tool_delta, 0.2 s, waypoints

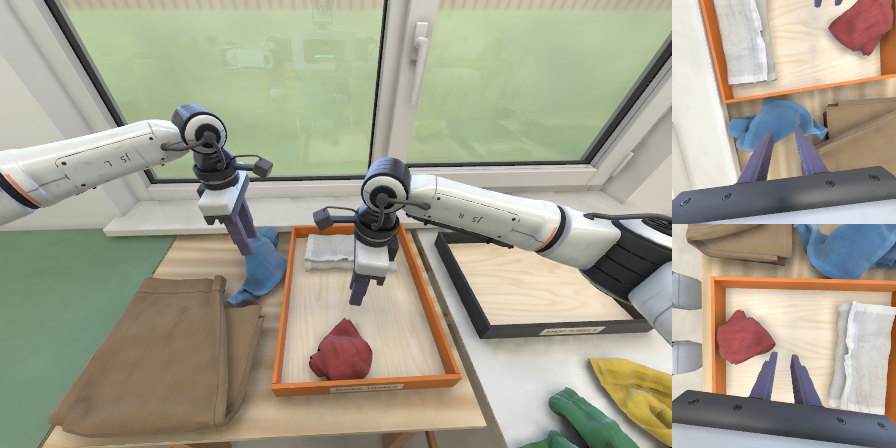R 41 437 284, -11 99 -1, 7 2 100, 25. L -198 391 385, 3 100 6, 4 6 -100, 39. Base. Head 0 41. Camera 530, 0 66 75, 100 0 0

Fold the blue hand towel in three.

R495505484490503505502 L516488508500500500498 B500500500
